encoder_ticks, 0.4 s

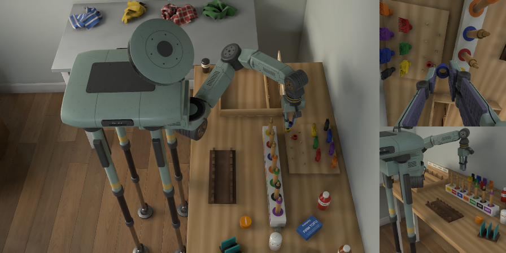R joints -61 109 67 107 65 104 28, 650 18 203, 1 1 -100, -99 -15 -1, 21. Torso joints 616. Base. Camera 363 -1213 1680, -8 63 -77, 100 3 -7
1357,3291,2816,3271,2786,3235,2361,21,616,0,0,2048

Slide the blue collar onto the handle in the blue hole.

1391,3305,2772,3384,2722,3211,2289,12,616,0,0,2048
